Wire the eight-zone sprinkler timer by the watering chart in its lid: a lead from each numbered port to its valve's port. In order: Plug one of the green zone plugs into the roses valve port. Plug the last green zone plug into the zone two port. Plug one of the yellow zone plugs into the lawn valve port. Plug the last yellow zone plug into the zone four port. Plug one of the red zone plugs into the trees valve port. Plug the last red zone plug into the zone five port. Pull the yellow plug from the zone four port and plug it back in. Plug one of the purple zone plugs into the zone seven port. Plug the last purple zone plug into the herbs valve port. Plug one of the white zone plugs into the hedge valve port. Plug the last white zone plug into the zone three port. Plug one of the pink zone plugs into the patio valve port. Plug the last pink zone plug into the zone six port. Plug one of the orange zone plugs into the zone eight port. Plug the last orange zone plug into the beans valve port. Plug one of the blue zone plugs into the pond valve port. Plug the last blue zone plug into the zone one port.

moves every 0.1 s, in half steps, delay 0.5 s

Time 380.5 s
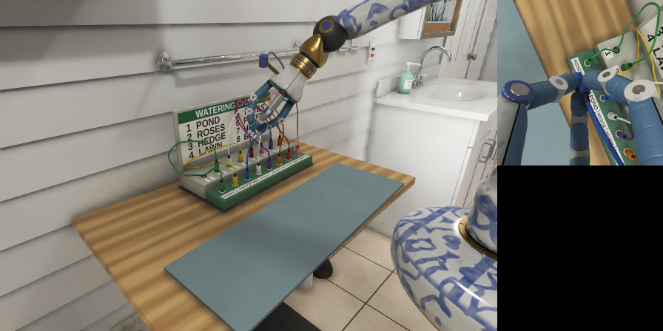C524 R506547428439579495503509600010t500488645i512505645m487506646e616472403

R410494554542494470500t500507496i487495493m513495493
R409516558539492467500t500507497
R414542553534494467500
R438576538520496471500e392588518
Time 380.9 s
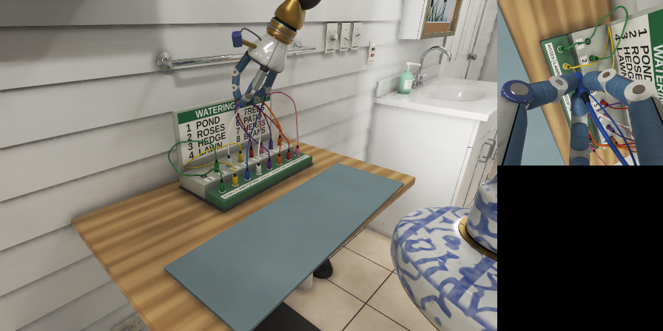C524 R497536431453587516498481598009t500489645i512505645m487506646e605468394

R465602522506496477500
R485614512494498481500t500505497i489496494m511496494
R494614504488498485500t500503499i491498496m509497496
R499610502489500488500
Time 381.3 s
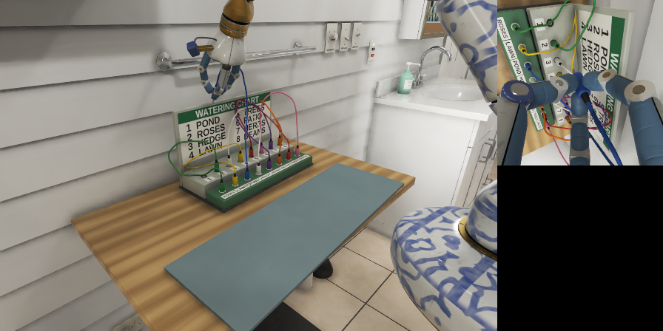C524 R480535442471588538486457589009t500489645i511505645m488506646e581478398

R502602501491500490500
R501590498t500504498
R500574500
R503542499498500499500i490497495m511496495
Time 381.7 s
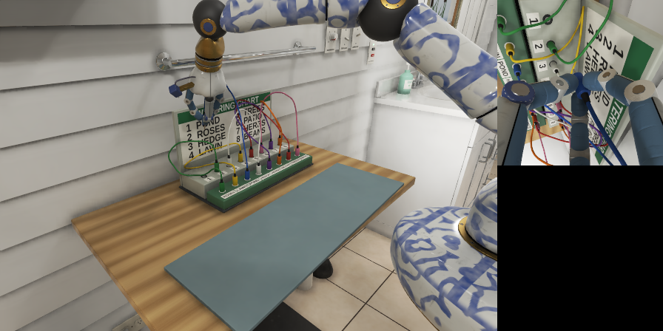C524 R474555447485591539477458588009t500489645i512505645m488507646e563494402

R502514501t500505497i488496494m512496494
R500500500500500500500t500503498i490497495m510497495
hold
hold
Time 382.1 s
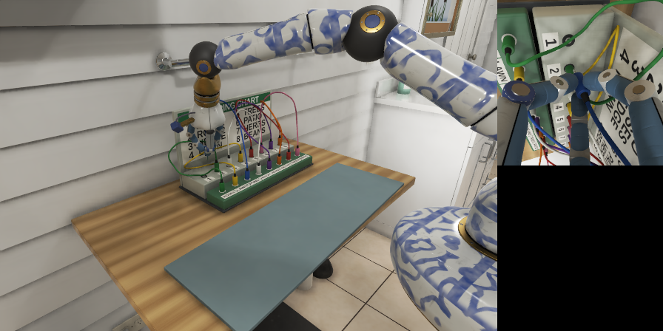C524 R474577447490593535474464590010t500489645i512505645m487507646e558505405

R498518506501500496500t500504498m511496495e492520506
R495534509504500495500t500505498i489497495
R495536509m511496494
R497522501i488497494m512496494
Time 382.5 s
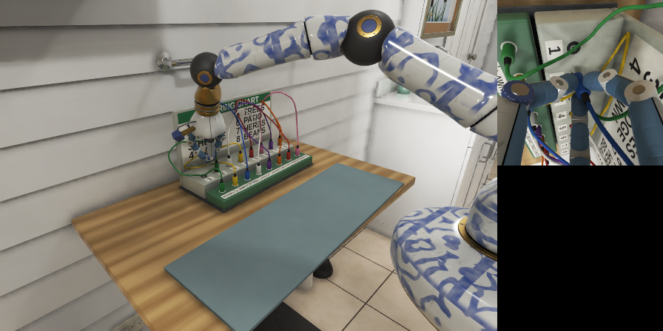C524 R474579446490593534474464590010t500489645i512505645m487507646e557505406

R492510493
R480502485
R475500481
R477498481
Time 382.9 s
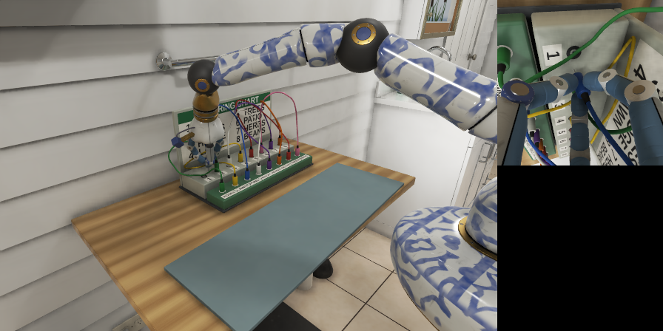C524 R473584448492593536474464589009t500489645i512505645m487507646e556509406

R477500481
R478498484
R492498493
R507498504
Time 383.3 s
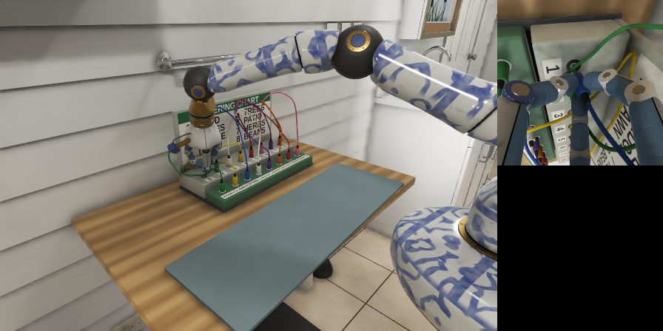C524 R470586446492593536474464589009t500489645i511505645m488507646e553511405

R515496511500500500500
R515496511
R515496511
R513496511
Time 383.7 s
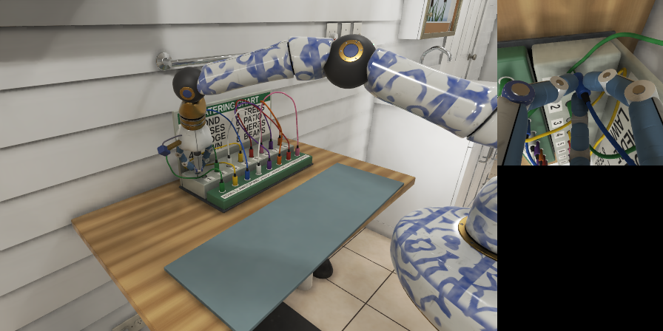C524 R466586442492593536474464589009t500489645i511505645m488507646e549515402

R509498505
hold
hold
R501502503
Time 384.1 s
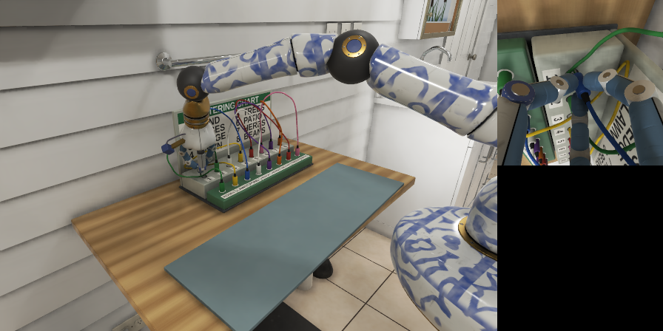C524 R468585444493593536474463589009t500489645i511505645m488507646e551513403

R501506503
R496504492
R493502478
R491500471
R491500471
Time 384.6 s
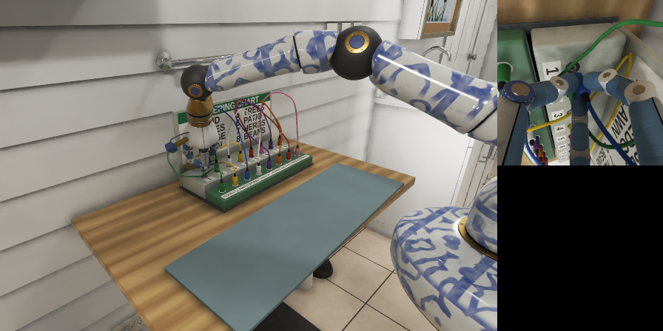C524 R470585445493593536474464589009t500489645i511505645m488507646e552512404

R490498473
R491498476
R496498492
R503498510
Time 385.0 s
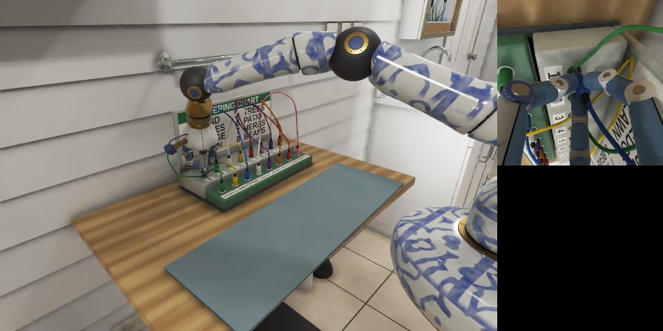C524 R469586443493593536474464589009t500489645i511505645m488507646e551512403

R508498520
R508498520i487497494
R508496520
R508496520
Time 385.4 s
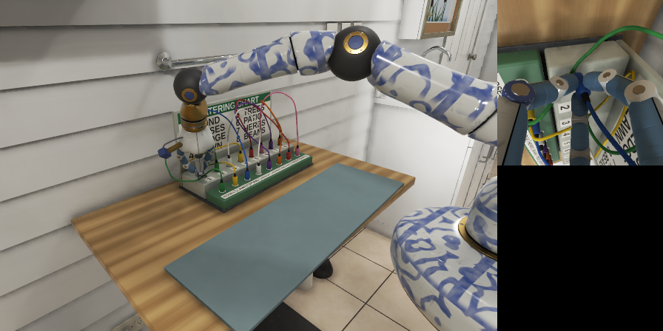C524 R467586438493593536474463589009t500489645i511505645m488507646e550512401

R508496520m512497495
R507498517
R504498512
Rt500504498m512496494
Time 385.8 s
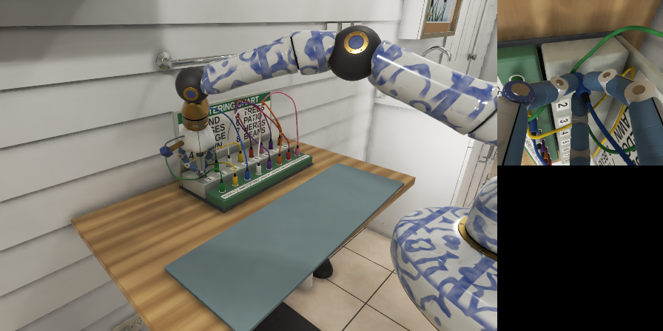C524 R468586441493593536474464589009t500489645i511506645m488507646e551512402

hold
Rm513496494
R500500500t500503498m512496494
Ri488497494
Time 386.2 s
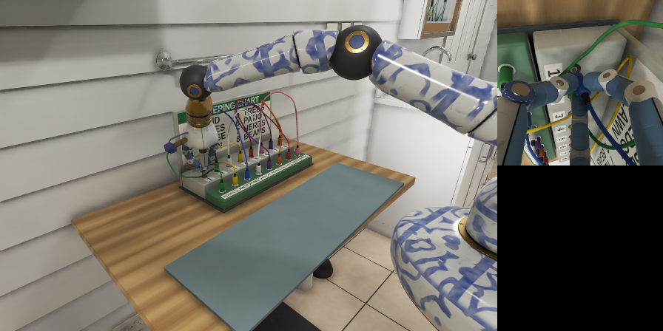C524 R470585445492593536474464589009t500489645i511506645m487507646e552512403

R503502499497500501500m512497494
R503506499t500502499i489497494
R502510501
R500512500m511497495e502508507
R500512500
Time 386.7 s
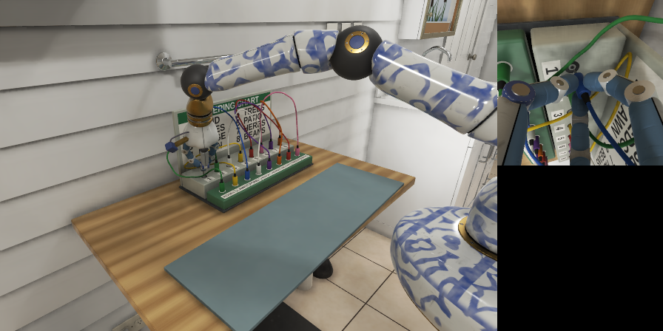C524 R470585446493593536474464589009t500489645i511506645m487507646e552512404

hold
Rt500503499i488497494m512496494
Rt500504498i487496493m513496493
Rt500505497i485496492m514495492
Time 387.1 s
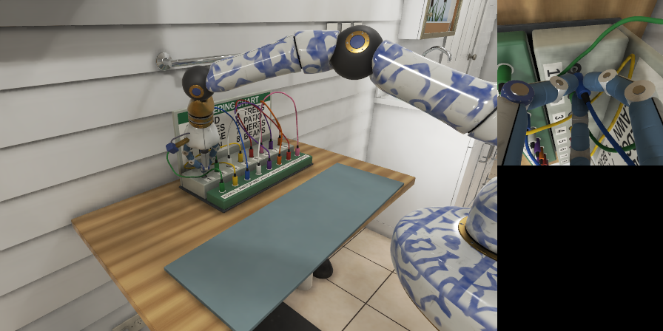C524 R470586445492593535474464590009t500489645i511506645m488507646e553512404

Rm514495493
R500504500t500507496i482494490m517493490
R500510500t499514492i475489482m526488483
R500518500t499517490i472487478m529486479
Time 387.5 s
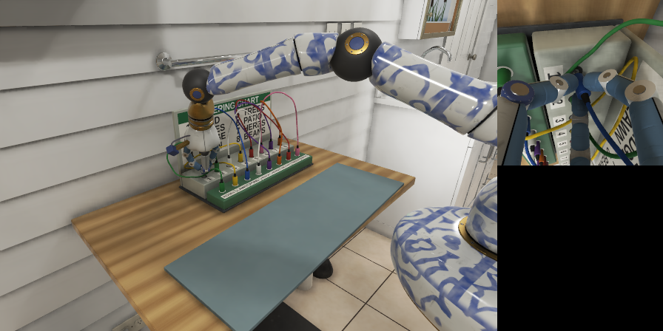C524 R470587446492593535474464590009t500489645i511506645m488507646e553513405

R501522498i472487479
R500522500t500517489i474486481m527484479
R500528500
R500532500t500516490m527484480
R500524500
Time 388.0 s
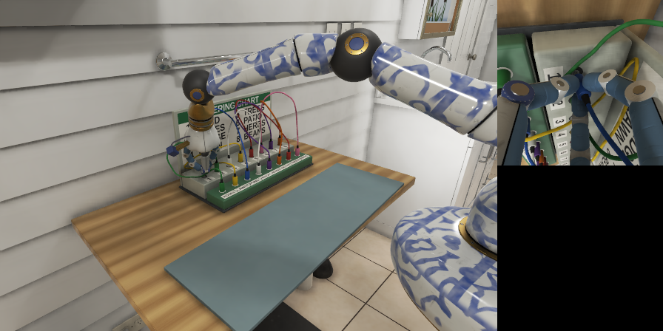C524 R470588446492593535474464590008t500491644i511505644m488507645e553513405

hold
hold
hold
Rt500509495m525493483
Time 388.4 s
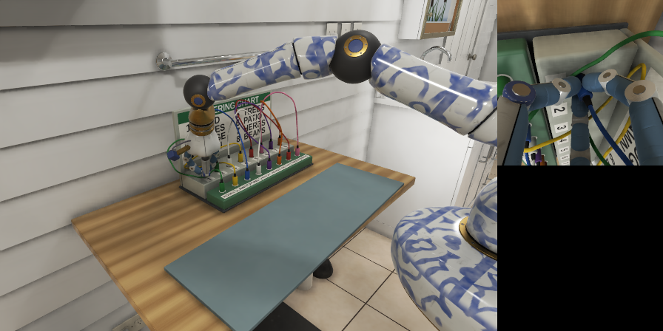C524 R470591445492593535474464590006t500493642i511505644m488507645e552514405

hold
R499510508t500487508i505505504m500508504
R499500508m502507504
R499488508t500484507i507507504m495510503
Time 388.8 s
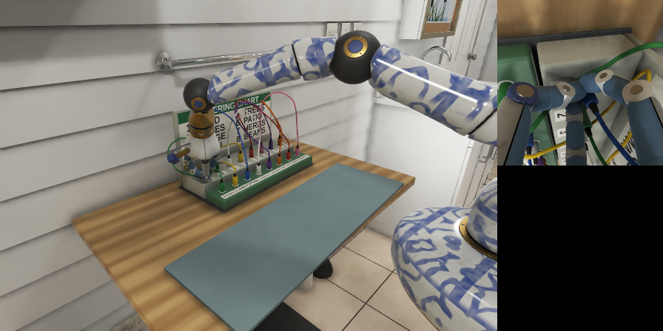C524 R470592444491593535474464590000t500499639i509503643m490498643e552514405

R500488506t500478505i512512503m491512501
Rt500478504i511511502m490511500
R501498498t500481502i506505500m493508500
Rt500485502i501500499m498503500
Ri498498499m501500500
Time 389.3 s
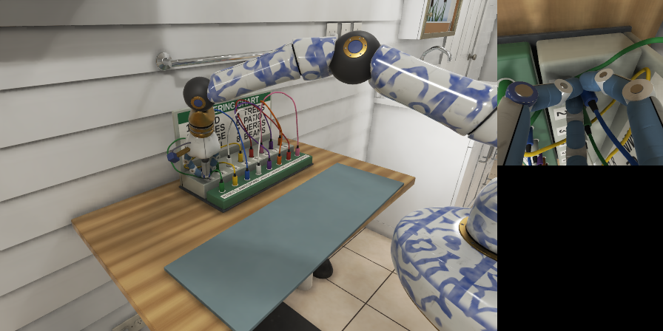C524 R470591445492593535474464590004t500494643i511502645m488500646e552514405

Rt500490503
hold
Rt500492504
hold
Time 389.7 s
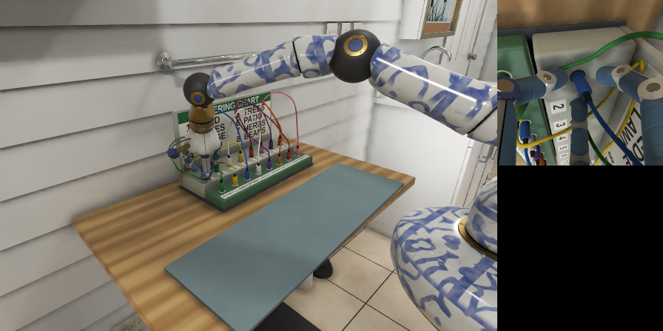C524 R470589446492593535474464590033t500477645i522514647m479512646e553513405

hold
Rt500493503
Rt500493503
hold
Rt500493503
Rt500493503
hold
R498504499t500490502i503501500m497502500
R498488499t500485502i506503500m494504500
R498468499t500484501
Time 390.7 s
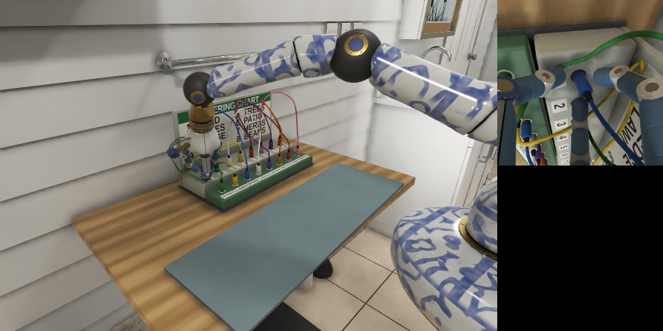C524 R470589445492594534474465590031t500476647i520512646m480511646e553513405

R498452499t500488501m496502500
R501448498i503501500m498501500
R504446493502500501500t500505499i502501500
R510444489503500503500t500508498
R516442478503500503500t500508498
R521444469505500504500m499500500e534444493
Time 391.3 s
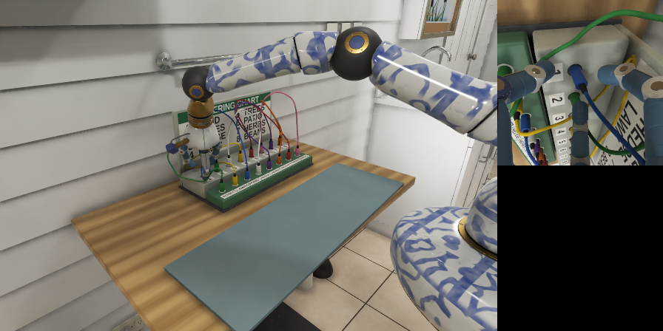C524 R470585446492593535474465590048t500462648i525514646m475515646e553512405

R526446462505500504500e539442490
R531450460504500506500t500499500i501501500m498501500
R536456455
R543460455i501501500
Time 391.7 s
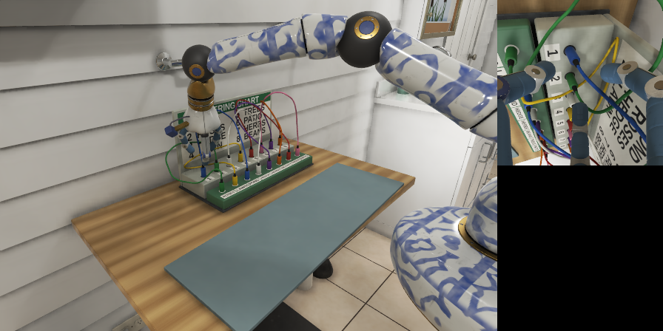C524 R471574444490593536474463589048t500466647i527515646m474515646e555506403

R549464455
R546470459
R531482472
hold
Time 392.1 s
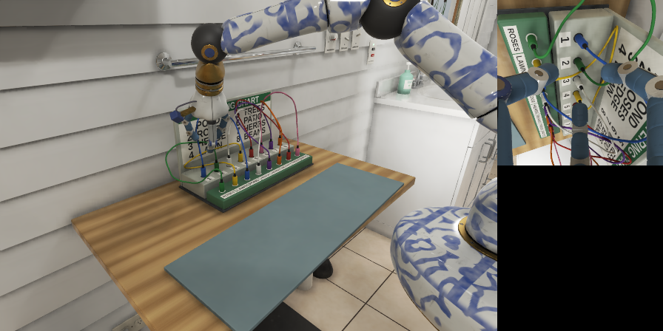C524 R477563436487591539476459588048t500468647i528516646m473516647e563493401

hold
hold
R532490479t500497500i503501500m497502500
R567482459t500495500i505503500m495503500
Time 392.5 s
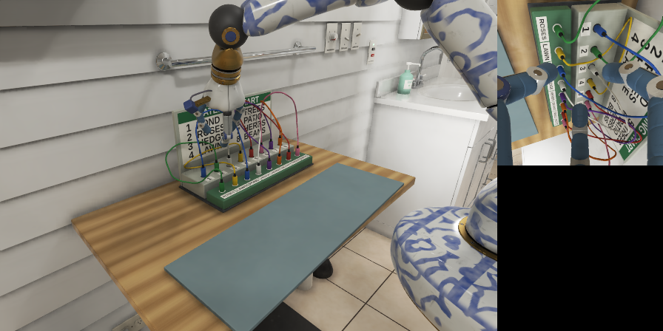C524 R486556427486591539476458588049t500467647i528516646m472516647e573482396

R584478451502500501500
R583480450
R580482451
R577480454499502497500
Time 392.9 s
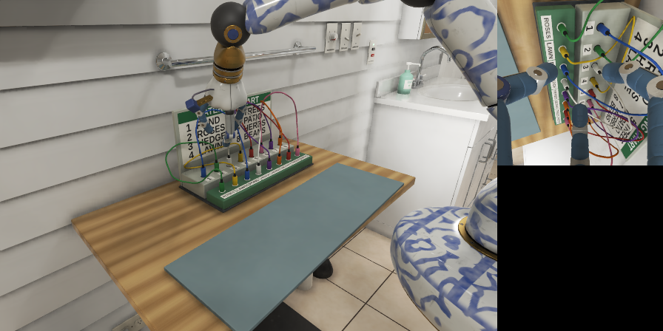C524 R487556426487591539476459588050t500467647i528516646m472516647e574481395

R550488471
hold
hold
hold
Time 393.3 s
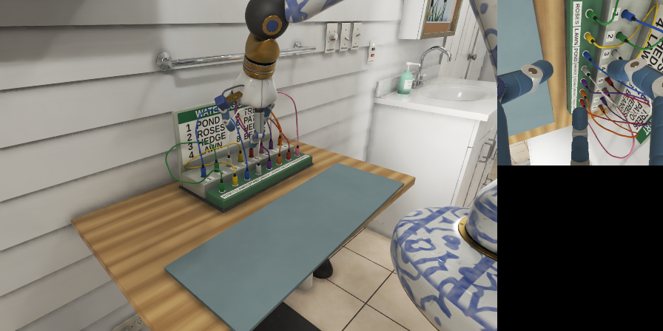C524 R503551416486591540476458587060t500462647i533519647m467519647e587470386

hold
hold
hold
hold
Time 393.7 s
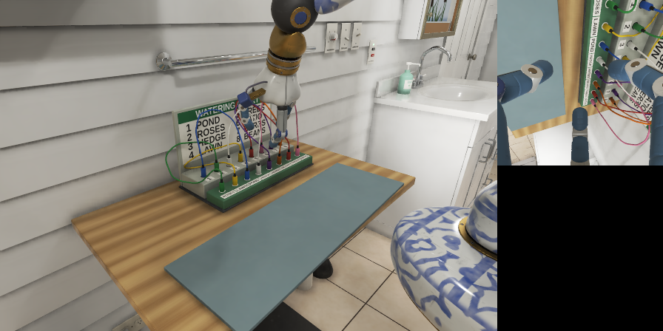C524 R512549411487591540476458588060t500462647i533519647m467519647e596465378

hold
hold
hold
hold
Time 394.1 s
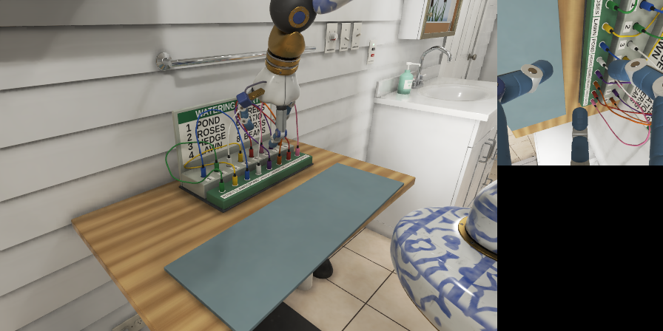C524 R512549411487591539476459588060t500462647i533519647m467519647e596465378

hold
hold
hold
hold
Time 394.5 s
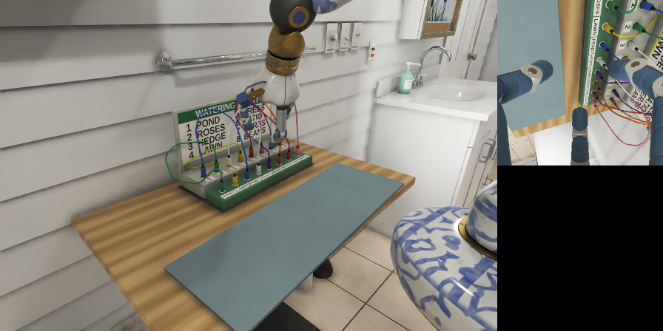C524 R512549411487591539476459588060t500462647i533519647m467519647e596465378

done
